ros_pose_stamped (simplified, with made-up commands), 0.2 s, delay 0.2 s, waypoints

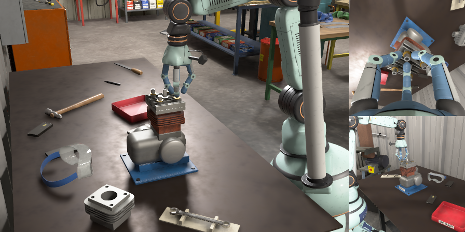R 333 209 273, 0 -1 -100, 69 72 0, 24, tips 0 -20 147, 17 10 146, -17 10 147. Base. Camera -63 1305 711, 32 -85 -41, -94 -35 0
pose: {position: {x: 0.3328, y: 0.2088, z: 0.2727}, orientation: {x: 0.372, y: 0.928, z: -0.002, w: 0.002}}
gripper: {position: 0.0236}
thumb: {thumb_x: 0.0000, thumb_y: -0.0203, thumb_z: 0.1466}
index: {index_x: 0.0170, index_y: 0.0102, index_z: 0.1463}
middle: {middle_x: -0.0165, middle_y: 0.0098, middle_z: 0.1466}
base: {forward: 0.0000, left: 0.0000, turn_left: 0.000}

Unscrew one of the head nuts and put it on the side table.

pose: {position: {x: 0.3331, y: 0.2079, z: 0.2677}, orientation: {x: 0.582, y: 0.813, z: -0.003, w: 0.002}}
gripper: {position: 0.0134}
thumb: {thumb_x: 0.0000, thumb_y: -0.0153, thumb_z: 0.1466}
index: {index_x: 0.0127, index_y: 0.0070, index_z: 0.1464}
middle: {middle_x: -0.0125, middle_y: 0.0068, middle_z: 0.1466}
base: {forward: -0.0005, left: 0.0002, turn_left: 0.000}
